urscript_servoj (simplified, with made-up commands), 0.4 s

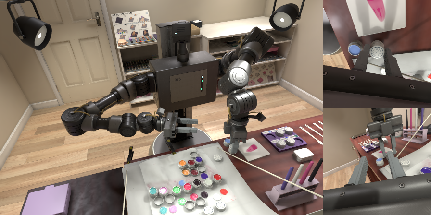R joints 87 63 -96 141 7 -14 -97, 458 -105 96, 45 89 0, 89 -45 -2, 41. L joints 131 -6 -129 78 -54 48 -117, 559 19 34, 0 0 -100, 92 -38 0, 30. Torso joints 397. Base. Camera 1029 -355 623, -81 17 -57, 26 96 -8
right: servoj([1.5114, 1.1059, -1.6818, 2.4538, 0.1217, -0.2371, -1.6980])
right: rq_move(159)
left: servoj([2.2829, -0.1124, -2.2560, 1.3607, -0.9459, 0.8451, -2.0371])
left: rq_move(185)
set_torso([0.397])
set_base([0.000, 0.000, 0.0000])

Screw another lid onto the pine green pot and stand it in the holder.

left: servoj([2.2442, -0.0782, -2.0710, 1.3323, -1.2062, 0.7826, -1.2742])
left: rq_move(252)
set_base([0.000, 0.000, 0.0003])
